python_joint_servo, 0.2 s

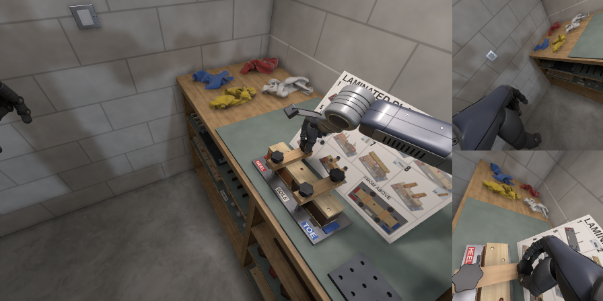R joints 51 92 -92 94 61 -66 59, 576 -241 142, 0 0 -100, 99 -16 0, 27, tips 15 24 124, 22 65 125, 4 66 125, -10 40 59, -21 40 53. L joints 89 97 -49 103 96 -92 18, 403 383 341, 0 0 -100, -100 0 0, 44, tips 15 -6 124, 15 -87 125, 6 -44 74, -10 -40 66, -21 -39 59. Torso joints 589. Base. Head 0 46. Camera 115 1 592, 69 0 -72, 0 -100 0
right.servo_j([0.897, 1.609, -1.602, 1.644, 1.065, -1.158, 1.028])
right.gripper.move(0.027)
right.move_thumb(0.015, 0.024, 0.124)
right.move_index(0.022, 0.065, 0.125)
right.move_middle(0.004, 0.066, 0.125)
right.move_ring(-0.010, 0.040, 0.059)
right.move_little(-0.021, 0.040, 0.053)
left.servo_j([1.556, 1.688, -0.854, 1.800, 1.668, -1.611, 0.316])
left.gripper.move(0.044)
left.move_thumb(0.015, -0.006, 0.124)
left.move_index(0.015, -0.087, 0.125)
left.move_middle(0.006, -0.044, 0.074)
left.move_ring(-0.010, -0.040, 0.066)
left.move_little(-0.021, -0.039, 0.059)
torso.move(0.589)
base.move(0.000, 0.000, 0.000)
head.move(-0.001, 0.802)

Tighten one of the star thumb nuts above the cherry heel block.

right.servo_j([0.877, 1.624, -1.608, 1.647, 1.051, -1.199, 1.112])
right.gripper.move(0.012)
right.move_thumb(0.020, 0.064, 0.106)
right.move_index(0.020, 0.041, 0.116)
right.move_middle(0.005, 0.046, 0.115)
right.move_ring(-0.010, 0.041, 0.057)
right.move_little(-0.021, 0.041, 0.052)
left.servo_j([1.556, 1.691, -0.851, 1.796, 1.671, -1.614, 0.315])
left.move_index(0.015, -0.087, 0.126)
left.move_ring(-0.010, -0.040, 0.065)
torso.move(0.588)
